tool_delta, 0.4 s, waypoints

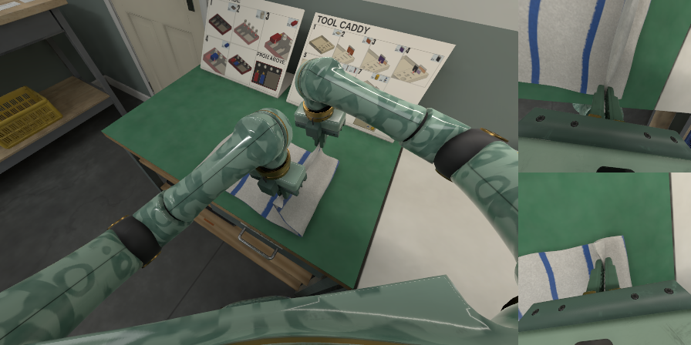R 172 438 399, 27 96 9, 82 -18 -54, 4. L 59 441 240, 25 97 5, 83 -19 -53, 4. Base. Head -8 56. Camera 1344, 0 83 56, 100 0 0

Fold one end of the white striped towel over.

R500500500501500500497 L501501501500499500496 B527532500 E500500
